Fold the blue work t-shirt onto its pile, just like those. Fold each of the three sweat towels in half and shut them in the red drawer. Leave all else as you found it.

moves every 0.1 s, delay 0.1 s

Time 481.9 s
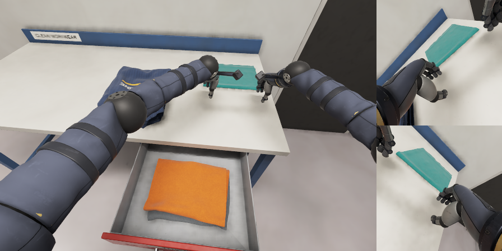C549 R582622395500599510500490599046t515516624i521577625m504577626r488578622l472580609e606572288 L528622401502600510474510404046t515483624i521423625m504423625r488422622l472420610e466570313 E506549

B555500499
B548500499
B540500500
B531500500
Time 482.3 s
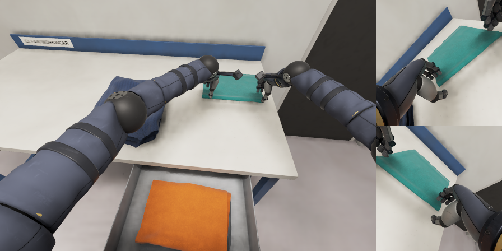C549 R582622394500599510500490599046t515516624i521577625m504577626r488578622l472580609e605572288 L528622401502600509474509404046t515483624i521423625m504423625r488422622l472420610e466569313 E506549

B521500500
B511500500
hold
hold
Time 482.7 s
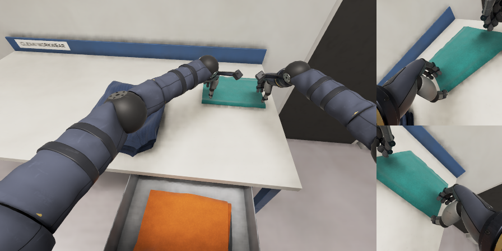C549 R582622395500599510500490599046t515516624i521577625m504577626r488578622l472580609e605572288 L528622401502600509474510404046t515483624i521423625m504423625r488422622l472420610e466569313 E506549

hold
hold
hold
hold
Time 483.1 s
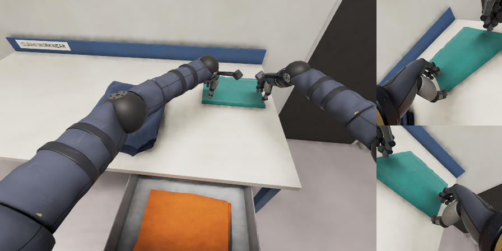C549 R582622395500599510500490599046t515516624i521577625m504577626r488578622l472580609e606572289 L528622401502600510474510404046t515483624i521423625m504423625r488422622l472420610e466570314 E506549

hold
R500501500t500501500i500499500r500499500 L500501500i500501500m500501500
R499504501t500501500m500499500r500498500l500498500 L500504501t500496500i500502500r500502500l500502500
R499507502501500500500t500505499i500497499m500498499 L500507502501499500500t500498500m500502500
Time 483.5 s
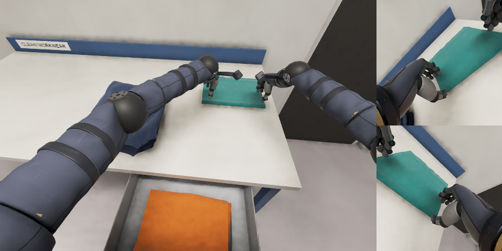C549 R582622395500599510500490599045t515517624i521577626m504577626r488577622l472580609e605572289 L528622401502600510474510404045t515483624i521423625m504423625r488423622l472420610e467570313 E506549

R499509502t500503500i500497500m500497500r499497500l500498500 L499509502t501493500i500504500m500502500r500503500l500503500
R498511502501501500500t500507499i500496499m500497499l500498500 L499511502501499499500t500499500i500502500m500502500
R498511502t500501500i500498500m500497500r500497500l501498500 L499511502501498499500t500493499i500504499m500502499r500502500l500503500
R499512501501501500500t500504500i500498500l501497500 L500512502501498499500t500501500i500501500m500502500
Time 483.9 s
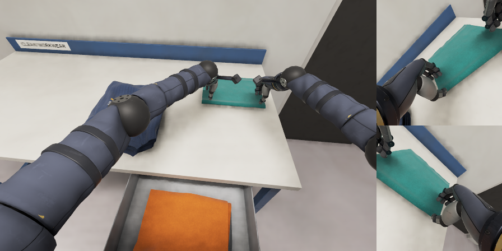C549 R581627396500599512501488599036t515522624i521573625m504573625r487574622l472577609e604575289 L528627402503599511476511404037t515478624i521427625m504426625r488426622l472423610e469572312 E506549

R500512500t501509499i500495500m500497500 L500512501501499500500t500495500i500503500r500502500
R500512500501500500500t500501500i500499500m500499500 L500512500501499500500t500502501i500500501m500502501
R500511501t500497500i500501500 L500512500t500495500i500503500m500501500
R500511500t499494501m500501500 L500511500t500503500i500499500
